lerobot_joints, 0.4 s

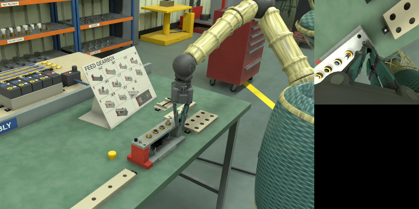R joints 137 19 62 120 -53 -64 133, 524 69 931, 0 -1 -100, -78 -62 1, 12. Torso joints 453. Base. Camera -40 1022 1527, 52 -73 -44, -80 -60 4
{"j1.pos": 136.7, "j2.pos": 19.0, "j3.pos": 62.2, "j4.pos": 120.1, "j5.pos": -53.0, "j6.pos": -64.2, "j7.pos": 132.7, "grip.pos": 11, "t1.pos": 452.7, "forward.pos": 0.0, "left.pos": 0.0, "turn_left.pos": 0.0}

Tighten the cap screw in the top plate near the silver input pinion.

{"j1.pos": 137.2, "j2.pos": 18.4, "j3.pos": 61.6, "j4.pos": 119.9, "j5.pos": -52.3, "j6.pos": -63.6, "j7.pos": 135.7, "grip.pos": 0, "t1.pos": 453.1, "forward.pos": 0.0, "left.pos": 0.0, "turn_left.pos": 0.0}
